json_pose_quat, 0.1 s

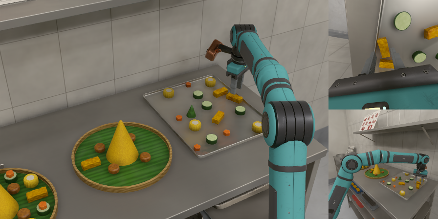R 848 -255 59, 0 1 -100, -53 85 1, 38. Base. Camera -423 566 1023, 75 -31 -58, -37 -93 2
{"arm": {"position": [0.848, -0.255, 0.059], "rotation": [0.001, -0.276, 0.961, 0.004], "gripper": 0.038}, "base": [0.000, 0.000, 0.000]}

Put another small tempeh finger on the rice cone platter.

{"arm": {"position": [0.848, -0.256, 0.057], "rotation": [0.001, -0.273, 0.962, 0.002]}}
